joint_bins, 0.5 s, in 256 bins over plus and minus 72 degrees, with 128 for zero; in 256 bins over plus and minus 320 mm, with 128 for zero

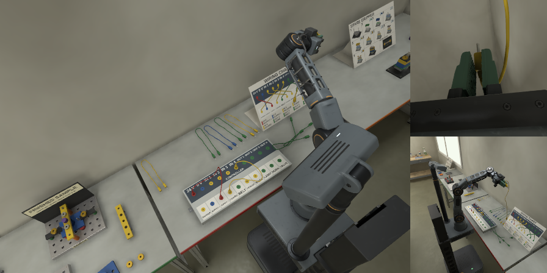R joints 14 -1 75 -62 73 66, 432 -252 673, 21 -91 -35, 98 21 3, 12. Torso joints 581. Base. Camera -132 478 1287, 55 -20 -81, -50 -85 -13

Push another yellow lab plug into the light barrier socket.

128 128 128 128 128 128 0 128 128 128 128
